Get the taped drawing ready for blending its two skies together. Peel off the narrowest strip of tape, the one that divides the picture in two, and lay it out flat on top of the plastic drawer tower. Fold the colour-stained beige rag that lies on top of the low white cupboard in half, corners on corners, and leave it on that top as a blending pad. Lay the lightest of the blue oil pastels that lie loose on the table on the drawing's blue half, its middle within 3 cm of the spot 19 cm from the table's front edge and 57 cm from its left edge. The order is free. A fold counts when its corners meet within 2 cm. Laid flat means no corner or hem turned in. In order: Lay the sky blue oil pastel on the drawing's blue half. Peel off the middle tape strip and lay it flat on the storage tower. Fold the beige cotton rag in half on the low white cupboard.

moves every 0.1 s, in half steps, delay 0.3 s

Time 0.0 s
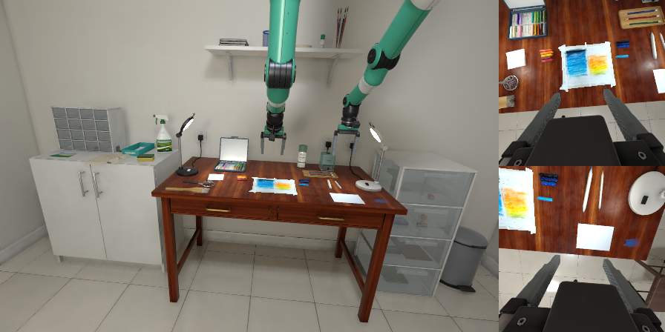C518 R614572527500600500600500492080e618468483 L529572524504588548600500492080e522488442

hold
B501501502
B503502509
B506504519
B509506529
B512508538
B515510547
B517512556
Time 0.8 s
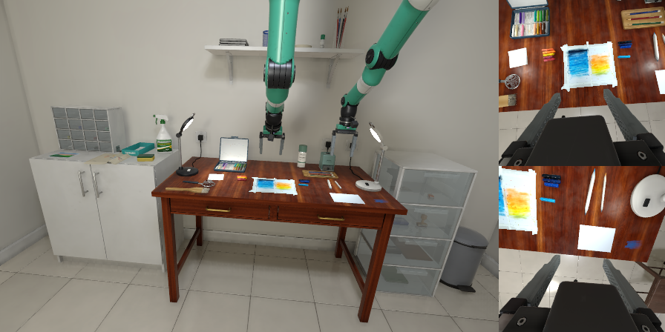C518 R611572530500600500600500495080e614468487 L526572524502588548600500495080e521488442

B519514563
B521516570
B523517575
B525518581
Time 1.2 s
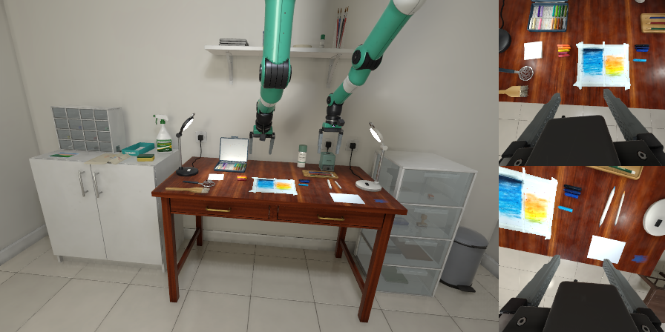C518 R594572540500600500600500509080e602468500 L510572524496588548600500509080e517488441

B526519584
B527520587
B527521589
B527521590
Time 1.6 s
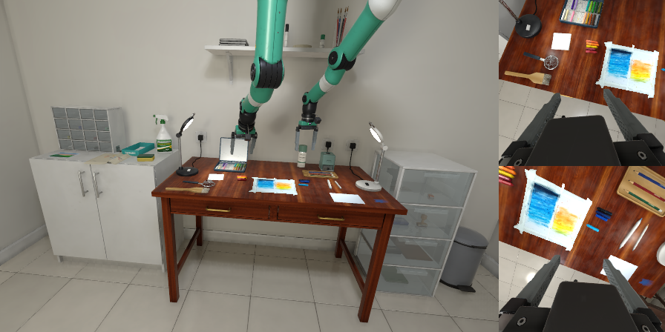C518 R565572552500600500596500530080e581468515 L487572518486588546596500529080e510488439

B527520589
B526520587
B525519584
B524518580
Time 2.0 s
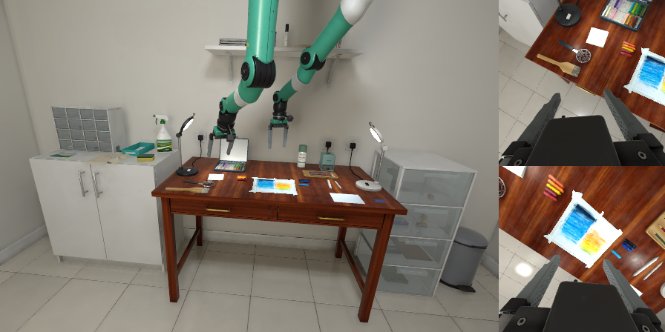C518 R529572558500600500585500552080e554468526 L462572506475588541586500552080e504488435

B523517575
B522516569
B519514563
B517512555
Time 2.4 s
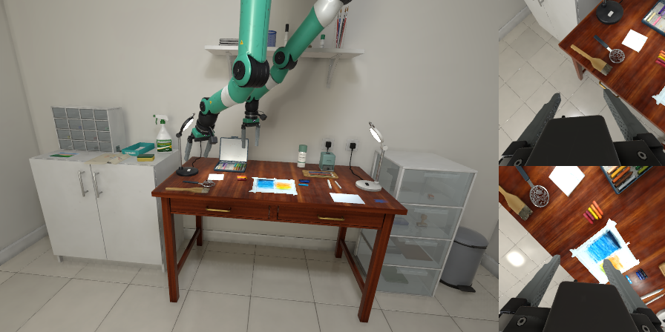C518 R496572555500600500571500570080e528468530 L442572489467588534571500570080e499488430

B514510547
B512508537
B509506528
B506503518
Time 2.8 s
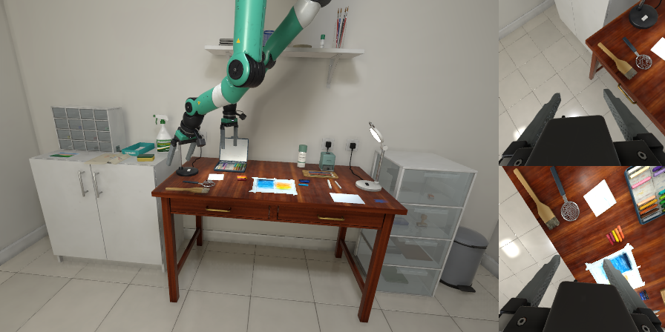C518 R472572548500600500558500581080e509468529 L430572474461588528559500581080e497488425

hold
hold
hold
hold
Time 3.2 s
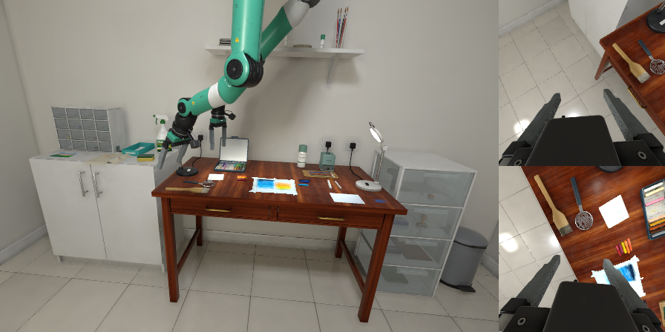C518 R462572544500600500552500585080e502468528 L425572467459588525553500585080e496488424

hold
R515506539502508506500
R531512578503516512500
R553516608504524515500
R567520610504526514500
